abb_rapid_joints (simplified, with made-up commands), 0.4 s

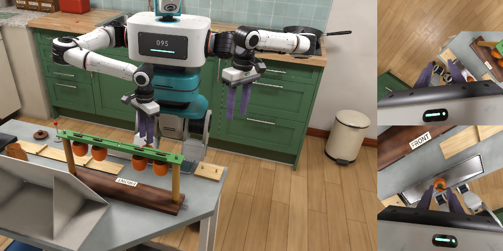R joints 94 14 -101 107 -89 80 -49, 363 -5 106, 0 0 -100, -63 -78 0, 43. L joints 121 69 -101 114 -72 102 -86, 380 329 277, 1 0 -100, 75 -66 1, 50. Torso joints 337. Base. Camera 1328 354 806, -83 -17 -53, -22 98 3
T_ROB_R: MoveAbsJ [93.8,14.5,-100.7,107.1,-89.3,79.9,-48.6], v10, fine, tool0;
T_ROB_R: g_MoveTo 42.6;
T_ROB_L: MoveAbsJ [121.4,69.3,-100.8,114.0,-72.4,102.2,-86.1], v10, fine, tool0;
T_ROB_L: g_MoveTo 49.6;
Set_torso [336.9];
Set_base [0.0,0.0,0.0];

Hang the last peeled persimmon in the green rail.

T_ROB_R: MoveAbsJ [92.5,14.3,-101.8,106.9,-91.0,78.8,-48.3], v40, fine, tool0;
